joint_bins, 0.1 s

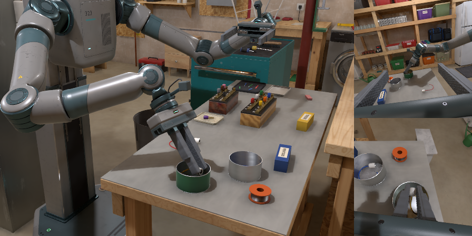R joints 47 48 -44 100 -146 79 50, 753 -405 58, 62 -15 -77, -23 -97 0, 17. L joints 55 26 -22 79 -63 82 -55, 686 95 307, -5 -99 -12, -100 6 -1, 128. Torso joints 718. Camera 1078 -1156 514, -43 83 -37, 89 46 1

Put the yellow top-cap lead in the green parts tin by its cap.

126 128 128 127 126 126 129 1 128 128 128 128 128 128 128 255 128
